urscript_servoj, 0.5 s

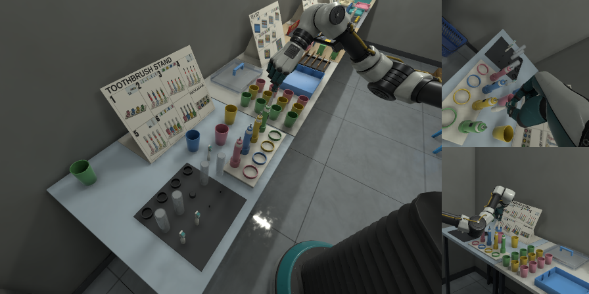R joints 35 65 88 92 -91 -56, 475 -498 257, 18 -8 -98, 52 85 3, 0, tips 16 37 124, 16 56 125, 7 45 63, -10 43 56, -22 42 51. Torso joints 341. Base. Camera 659 130 643, -2 -65 -76, -100 -6 8
servoj([0.6088, 1.1404, 1.5345, 1.6041, -1.5945, -0.9794])
rq_move(255)
set_thumb([0.016, 0.037, 0.124])
set_index([0.016, 0.056, 0.125])
set_middle([0.007, 0.045, 0.063])
set_ring([-0.010, 0.043, 0.056])
set_little([-0.022, 0.042, 0.051])
set_torso([0.341])
set_base([0.000, 0.000, 0.0000])

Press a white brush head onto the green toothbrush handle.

servoj([0.6443, 1.1511, 1.3897, 1.6090, -1.6328, -1.1076])
rq_move(254)
set_thumb([0.020, 0.065, 0.110])
set_index([0.021, 0.029, 0.110])
set_little([-0.021, 0.041, 0.051])
set_base([0.000, 0.000, -0.0002])
